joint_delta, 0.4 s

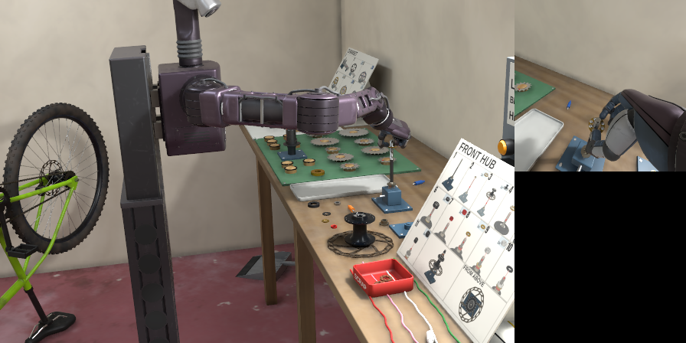R joints 91 48 -98 104 64 -44 76, 568 -88 170, 1 45 -89, 100 1 2, 12, tips 14 22 91, 15 55 92, 5 37 57, -8 35 50, -18 34 45. Torso joints 659. Base. Camera -22 -1746 673, 12 94 -30, 99 -15 -6

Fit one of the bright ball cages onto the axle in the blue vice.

R429490490479416546534488t500502498i501496498m500500500r500500500l500500500 B500500500
